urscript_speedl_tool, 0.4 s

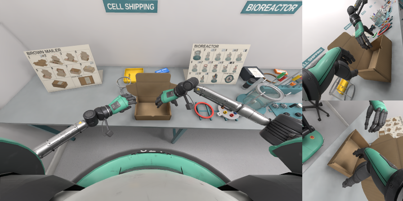R 101 544 335, 11 98 13, -99 11 0, 96, tips 15 -13 123, 21 105 124, 4 107 125, -12 107 122, -28 103 103. L -113 510 318, 37 76 53, -72 60 -36, 28, tips 15 -25 124, 21 -69 125, 4 -68 125, -12 -69 122, -27 -71 109. Base. Head 0 54. Camera 640, 0 82 57, 100 0 0

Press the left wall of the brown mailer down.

speedl(in_tool([-0.021, 0.078, 0.007, 0.22, 0.07, -0.04]), a=5) # right
rq_move(0) # right
set_thumb([0.000, 0.000, 0.000]) # right
set_index([0.000, 0.002, 0.000]) # right
set_middle([0.000, 0.000, 0.000]) # right
set_ring([0.000, 0.000, 0.000]) # right
set_little([0.000, 0.000, 0.000]) # right
speedl(in_tool([0.036, 0.005, -0.015, -0.09, 0.01, -0.67]), a=5) # left
rq_move(181) # left
set_thumb([0.000, 0.000, 0.000]) # left
set_index([0.000, 0.000, 0.000]) # left
set_middle([0.000, 0.000, 0.000]) # left
set_ring([0.000, 0.000, 0.000]) # left
set_little([0.000, 0.000, 0.000]) # left
set_base([0.000, 0.000, 0.000])
set_head([0.00, 0.00])
